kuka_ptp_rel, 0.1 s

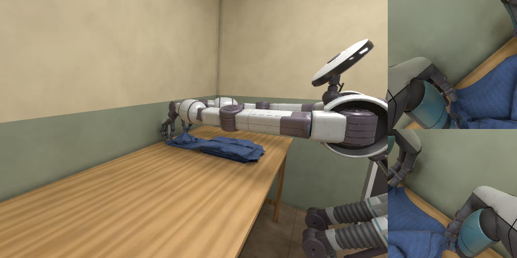R joints 120 19 -78 50 60 -55 29, 1095 -102 67, 11 1 -99, 99 12 11, 0, tips 19 46 153, 31 61 154, 6 56 152. L joints 123 5 -76 23 68 -59 11, 1113 89 55, -4 4 -100, -99 13 4, 26, tips 21 -35 153, 30 -81 155, 6 -81 155. Torso joints 284. Base. Camera 205 1107 454, 54 -80 -24, -83 -56 0

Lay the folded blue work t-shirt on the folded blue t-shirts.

R: GRIP(0.3)
L: PTP_REL {A1 -0.45, A2 0.34, A3 -0.14, A4 0.93, A5 -0.46, A6 0.48, A7 0.21}
